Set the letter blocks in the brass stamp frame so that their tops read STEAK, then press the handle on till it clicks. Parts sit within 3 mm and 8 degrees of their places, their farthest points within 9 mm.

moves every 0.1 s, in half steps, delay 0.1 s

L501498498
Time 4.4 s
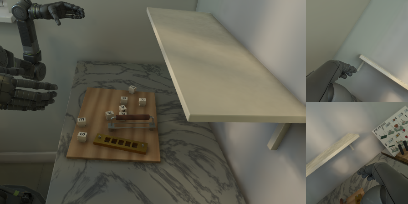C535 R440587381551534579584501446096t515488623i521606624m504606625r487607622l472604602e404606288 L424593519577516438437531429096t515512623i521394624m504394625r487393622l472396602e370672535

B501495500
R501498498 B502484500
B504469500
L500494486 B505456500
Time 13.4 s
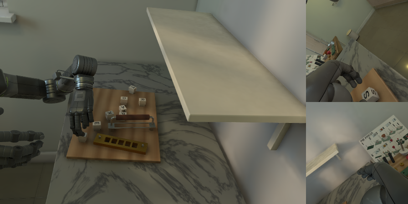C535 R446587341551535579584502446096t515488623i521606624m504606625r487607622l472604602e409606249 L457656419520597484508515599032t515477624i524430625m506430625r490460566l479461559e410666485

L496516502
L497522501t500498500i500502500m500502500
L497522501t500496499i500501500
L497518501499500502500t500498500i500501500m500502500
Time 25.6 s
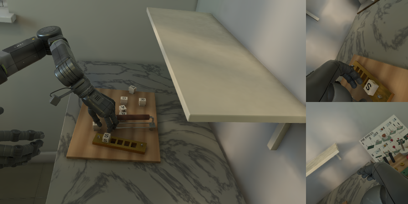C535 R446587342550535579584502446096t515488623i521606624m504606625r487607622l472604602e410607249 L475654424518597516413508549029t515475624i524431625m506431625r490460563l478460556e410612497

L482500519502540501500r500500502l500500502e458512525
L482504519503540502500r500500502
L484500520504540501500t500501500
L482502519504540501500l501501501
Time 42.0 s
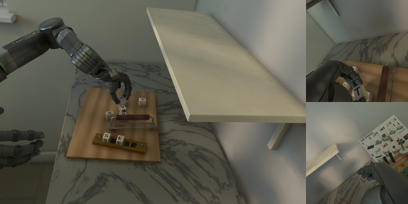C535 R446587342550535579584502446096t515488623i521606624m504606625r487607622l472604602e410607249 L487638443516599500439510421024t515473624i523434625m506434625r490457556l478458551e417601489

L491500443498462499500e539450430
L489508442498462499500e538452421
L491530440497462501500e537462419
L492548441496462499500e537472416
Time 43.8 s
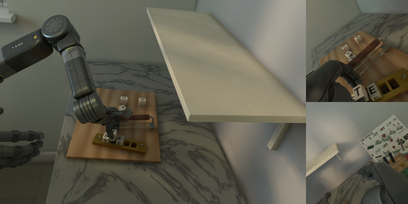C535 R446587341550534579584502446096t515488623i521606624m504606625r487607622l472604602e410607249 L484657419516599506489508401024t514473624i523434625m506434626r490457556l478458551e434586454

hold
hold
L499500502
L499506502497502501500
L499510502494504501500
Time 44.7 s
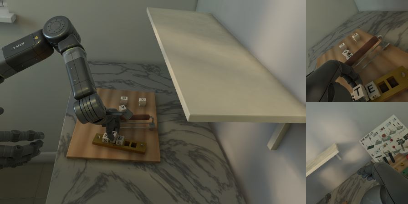C535 R446587341550534579584502446096t515488623i521606624m504606625r487607622l472604602e410607249 L484659420515599503487505401024t515473624i523434625m506434626r490457556l478458551e434588455

L495500504
L495500504
L498502503502500501500
L500506500505500503500
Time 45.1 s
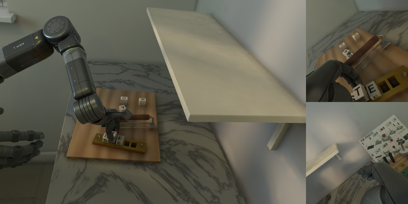C535 R446587341550534579584502446096t515488623i521606624m504606625r487607622l472604602e410607249 L484660420515599503487505401024t515473624i523434625m506434626r490457556l478458551e434588456

L499508497510500507500
L502510497512500508500
L502508497510500507500
L501506498507498505500
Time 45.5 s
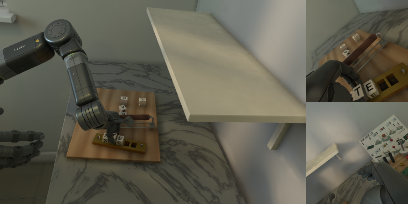C535 R446587341550534579584502446096t515488623i521606624m504606625r487607622l472604602e410607249 L484662419511599510486511402024t515473624i523434625m506435625r490457556l478458551e436589452

L498504499
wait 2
L499500502t501486496i499506498m500506498
Lt500497500i500501500m500502500
Lt500501500i500499500m500499500
Lt500501500i500499500m500499500
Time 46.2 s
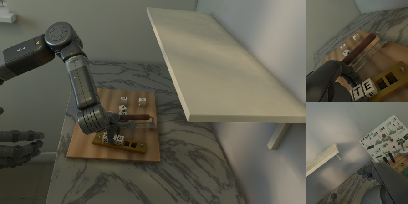C535 R446587341550534579584502446096t515488623i521606624m504606625r487607622l472604602e410607249 L484663419509599512487513402027t515475625i524433626m506433626r490457556l478458551e437590449

Lt500502500i500498500m500498500
Lt500502500i500498500m500498500
Lt500506500i500494500m500493500r500501502l500501501
Lt500504500r500503503l501502505
Lr500502506l500501503
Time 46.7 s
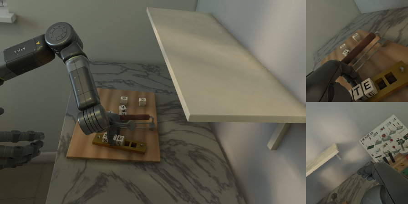C535 R446587341550534579584502446096t515488623i521606624m504606625r487607622l472604602e410607249 L485663419509599512487513402033t515478625i524429626m506430626r490458556l478458551e437590449

Lr500501504l501501505
Lr500500503l500500503
Lr500500502
Lr500500502l500500502
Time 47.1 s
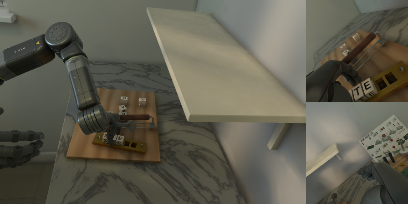C535 R446587341550534579584502446096t515488623i521606624m504606625r487607622l472604602e410607249 L484663419509599512487513402040t515480625i524426626m506425626r490460562l478460557e437590449

Lr500500502
L499492502r500500502
L498482503r500500502l500501501
L497468505
L494452513497496501500l501501501
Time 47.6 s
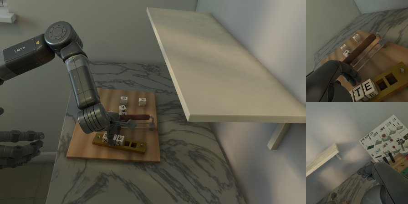C535 R446587341550534579584502446096t515488623i521606624m504606625r487607622l472604602e410607249 L485661419509599512487513402040t515481625i524426626m506425626r490460565l478460559e437589450

L493440524496488499500e479470517
L489436541494480498500e469460520
L485444553494474498500e465458522
L484460562494468498500e471476531
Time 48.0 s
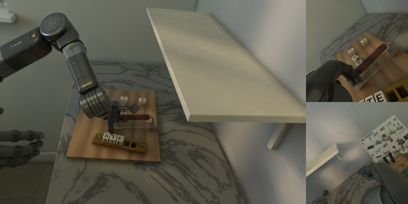C535 R446587341550534579584502446096t515488623i521606624m504606625r487607622l472604602e410607249 L483650424509599510495510401040t515481625i524426626m506425626r490460566l479461560e432583453

L482476568492466497500t500499500i500501500m500502500e476492542
L483496571491466499500t501493499i500504500m500504499r500500499l500500499e481506548
L484508569491466499500t500497500r500499500l500500499e482510546
L483522566491466499500t501493499i500504499m500504499r500500499
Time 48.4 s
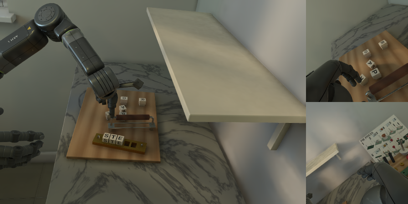C535 R446587341550534579584502446096t515488623i521606624m504606625r487607622l472604602e410607249 L480645437508599506519504402036t515479624i524427626m506427626r490460566l479461560e426580462

L481532562493468500500t500501500i500501500m500501500r500499500
L484536555494472501500r500500501l500500501
L488536542496478499500i500499500r500500501
L492530526497486501500
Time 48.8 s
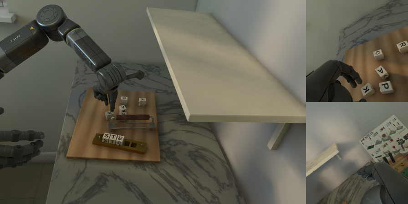C535 R446587341550535579584502446096t515488623i521606624m504606625r487607622l472604602e410607249 L477651450507600502541499409031t515476624i524430625m506430625r490460566l479461559e424585471

L496518512
L498508503500498500500
hold
hold
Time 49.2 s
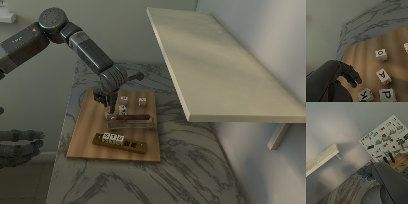C535 R446587341550535579584502446096t515488623i521606624m504606625r487607622l472604602e410607249 L476656454507600501547498412032t515477624i524430625m506430625r490460566l479461560e424587474

L498502499
L498510499498502499500
L498516499
L498520499t500498500i500502500m500502500
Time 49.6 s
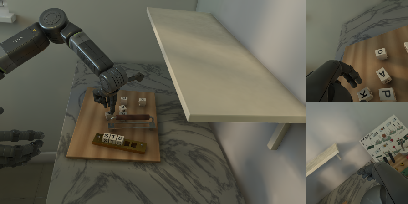C535 R446587341550534579584502446096t515488623i521606624m504606625r487607622l472604602e410607249 L476657454507600501547497412032t515477624i524430625m506430625r490460566l479461560e424588474

L498520499t500496500i500501500l500500499
L497518501t500498500i500501500
L499510502t500496500i500504500m500505500
L499502502t500496500
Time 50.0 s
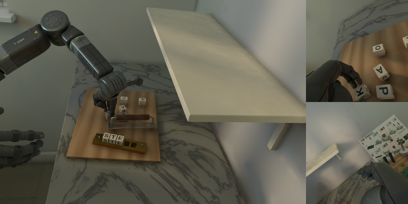C535 R446587341550535579584502446096t515488623i521606624m504606625r487607622l472604602e410607249 L476662453508600501547497412028t515474624i524431625m506432625r490460566l479461559e425590474

Li500504500m500505500l500500501
L497498501t500496500i500504500m500505500
Lt500501500i500504500m500500499
Lt499500500i500499500m500501500
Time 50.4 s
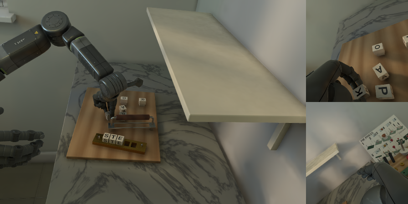C535 R446587341550535579584502446096t515488623i521606624m504606625r487607622l472604602e410607249 L476662453508600501547497412020t515472624i524436625m506437626r490460566l478461560e425590474

Lt500492498i500502499m500504499r500500499l501500499
Lt501483495i499506498m500508497r500500497l501500497
L498496499t502479493i499509497m499510495
L498484499t502481494m499510496r500500497l501500497
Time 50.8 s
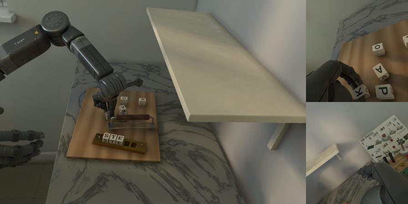C535 R446587341550535579584502446096t515488623i521606624m504606625r487607622l472604602e410607249 L476662453508600501547497412018t515470624i524437625m507437625r490460565l479461559e425590474

L497466501i499509497m499510496r500500497l501500497e492484497
L498446499500502500500r500500497e487472494
L499432497500506500500r500500497l500500498
L505428493502514501500
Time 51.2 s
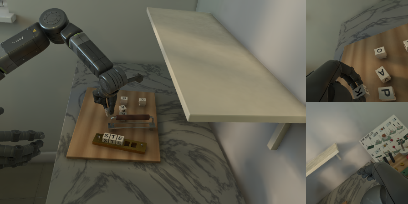C535 R446587342550535579584502446096t515488623i521606624m504606625r487607622l472604602e410607249 L476656453508600501546497411017t515470624i524437625m506438625r490460561l480461555e423587474

L508434488502522501500r500499497l500499498
L513450482502530501500
L514470480501534503500
L515488479501536503500r499499499l500499499
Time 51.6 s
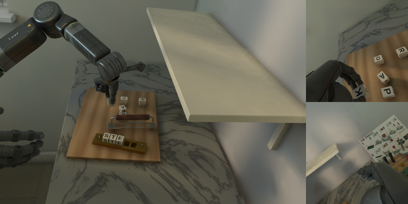C535 R446587341550535579584502446096t515488623i521606624m504606625r487607622l472604602e410607249 L478643451507600500532498405017t515470624i524437625m506438625r491459558l479460553e421582472

L515494479500538500500e499494494
L515498479500538500500e496492495
L513498477502538501500r500499499l500499499
L513498477502538501500
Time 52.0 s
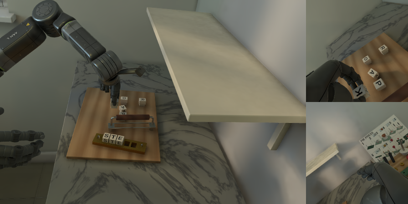C535 R446587341550535579584502446096t515488623i521606624m504606625r487607622l472604602e410607249 L481642446505600499505499400017t515470624i524437625m506438625r490459557l479459552e421580471

L515498479502538501500
L514498480500538500500
L514500480500538500500
L514498480502538501500
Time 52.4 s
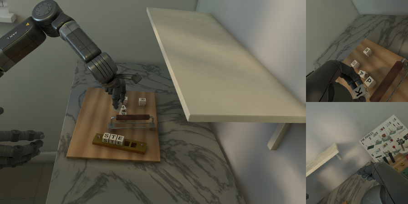C535 R446587341550534579584502446096t515488623i521606624m504606625r487607622l472604602e410607249 L485642441504600499477500403017t515470624i524437625m506438625r490458556l478458551e421581471

L513498477503538499500e497496501
L513498477503538499500
L513498477500538500500
L514502480500536500500
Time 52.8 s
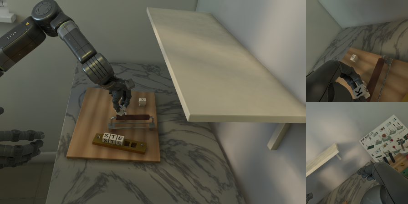C535 R446587341550534579584502446096t515488623i521606624m504606625r487607622l472604602e410606249 L488642436503600500451501413017t515470624i524437625m506438625r490458556l478458551e420580472

L514504480503536499500
L515508479503538499500
L515510479500538500500
L514514480500538500500e499508509
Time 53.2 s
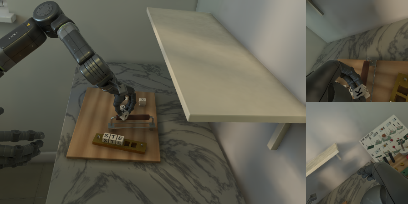C535 R446587341550535579584502446096t515488623i521606624m504606625r487607622l472604602e410607249 L492643432503600500429502430017t515470624i524437625m506438625r490458556l478458551e421583473

L512516479501538498500e500508507
L513516477501538498500
L515518479501538498500
L515520479501538498500
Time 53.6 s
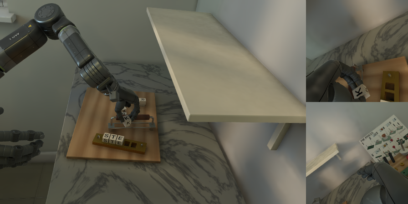C535 R446587341550534579584502446096t515488623i521606624m504606625r487607622l472604602e410607249 L495647427503600500412503453017t515470624i524437625m506438625r490458556l478458551e421585475

L512522479501538498500
L514520480501536498500
L514518480501536498500
L515516479501538498500e505518506
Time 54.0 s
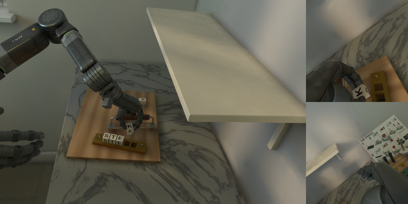C535 R446587341550535579584502446096t515488623i521606624m504606625r487607622l472604602e410607249 L498652422504600501402504479017t515470624i524437625m506438625r490458556l478458551e422590477

L514516480501538498500e505514503
L511514481501532498500
L509510484498526499500
L505506489498518499500
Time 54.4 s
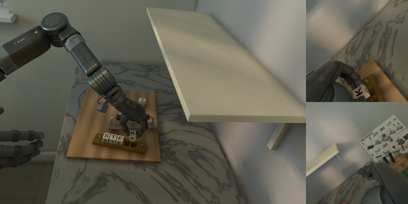C535 R446587341550535579584502446096t515488623i521606624m504606625r487607622l472604602e410607249 L502655418505600501400505506017t515470624i524437625m506438625r490458556l478458551e424593478

L502504497500510500500
hold
hold
hold
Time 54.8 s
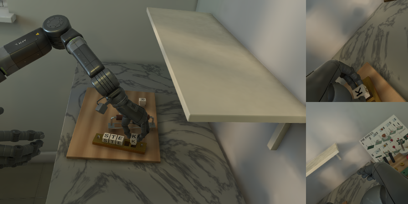C535 R446587341550535579584502446096t515488623i521606624m504606625r487607622l472604602e410607249 L503657416505600501401505515017t515470624i524437625m506438625r490458556l478458551e424595478

L498500499498502499500
L498504499499504497500
L498508499499504497500
L497508501
L497506501
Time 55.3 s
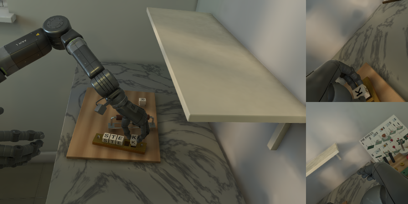C535 R446587341550535579584502446096t515488623i521606624m504606625r487607622l472604602e410607249 L503658416506600500402506517017t515470624i524437625m506438625r490458556l478458551e424596479

L496504499
L494502498
L494500498
L496500499499500502500
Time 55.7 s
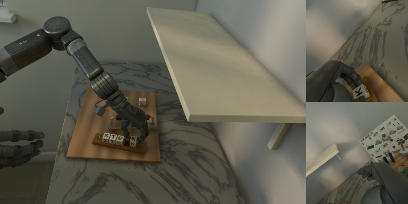C535 R446587341550535579584502446096t515488623i521606624m504606625r487607622l472604602e410607249 L502659416506600500402506517017t515470624i524437625m506438625r490458556l478458551e424596479

L498502499498500503500
L501506503495500507500
L502510504493500510500
L502510504490500510500
